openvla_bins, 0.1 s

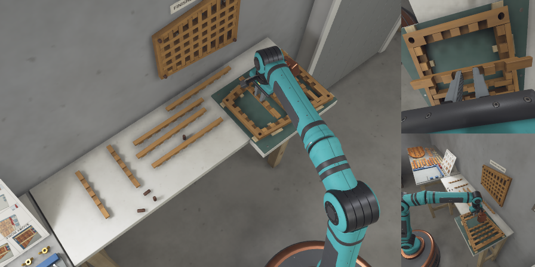R 229 -147 1568, -1 45 89, -61 -71 35, 20. Camera 1419, -1 -46 -89

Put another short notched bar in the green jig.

134 128 134 128 128 128 0
